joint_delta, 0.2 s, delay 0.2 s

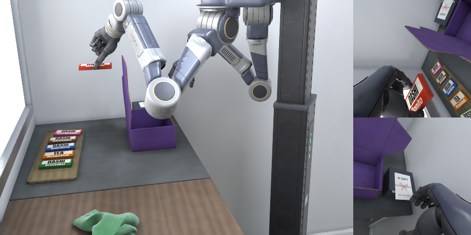R joints 70 5 -83 133 -1 -97 9, 377 -147 165, 0 -1 -100, 100 10 0, 60, tips 15 9 125, 21 84 126, 4 85 125, -12 85 122, -27 87 109. L joints 71 59 -50 119 65 -88 -43, 468 305 332, 49 33 -80, -56 83 1, 30, tips 15 -15 124, 15 -77 125, 6 -45 63, -10 -43 56, -22 -42 51. Torso joints 681. Base. Camera -400 1463 610, 43 -85 -31, -90 -44 -3

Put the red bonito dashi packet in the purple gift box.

R496505503500504499504501t500500500i500499500m500499500r500500500l499500500 L351622506665481387846485t500488498i501511498m500500500r500500500l500500500 B500500500
